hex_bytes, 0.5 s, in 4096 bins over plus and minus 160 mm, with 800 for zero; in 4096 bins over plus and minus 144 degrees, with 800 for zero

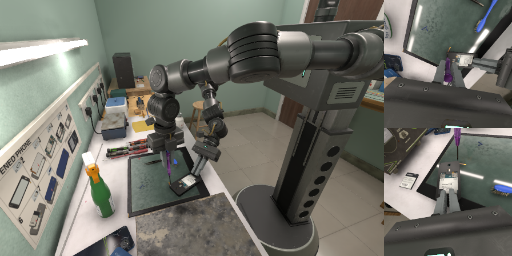R 14 492 535, -47 63 -62, -79 0 61, 8. L -85 399 482, 0 100 0, 84 0 55, 15. Camera 521, 0 48 88, 100 0 0

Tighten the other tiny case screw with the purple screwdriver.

800800800800800800EB17E27C3800801800475FF4
